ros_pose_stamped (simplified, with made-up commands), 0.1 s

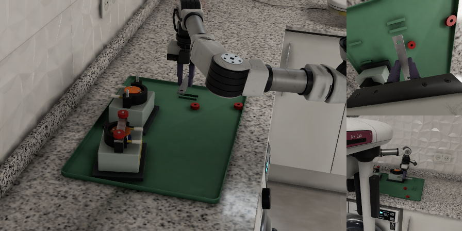R 733 -97 1003, -1 0 -100, -99 -12 1, 21. Base. Camera 255 1425 1762, 28 -83 -48, -94 -34 5
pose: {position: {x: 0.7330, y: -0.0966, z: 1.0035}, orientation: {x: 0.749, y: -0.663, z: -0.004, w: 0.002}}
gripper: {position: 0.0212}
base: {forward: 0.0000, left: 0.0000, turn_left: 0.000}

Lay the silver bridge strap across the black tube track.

pose: {position: {x: 0.7700, y: -0.0603, z: 1.0265}, orientation: {x: 0.749, y: -0.663, z: -0.001, w: -0.001}}
gripper: {position: 0.0000}
